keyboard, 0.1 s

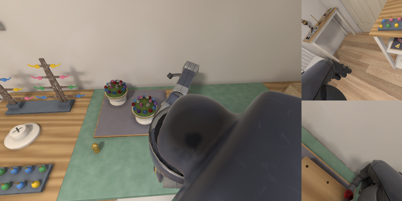R 211 585 743, 17 99 1, -4 0 100, 8, tips 15 31 124, 15 63 125, 7 44 72, -10 41 64, -22 39 58. L -558 344 -273, 0 100 0, 87 0 -50, 96, tips 15 12 123, 21 -106 124, 4 -106 125, -13 -107 122, -28 -104 102. Base. Head -60 43. Camera 638, 0 68 73, 100 0 0

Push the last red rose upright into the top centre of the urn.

R> d1 r8 x8
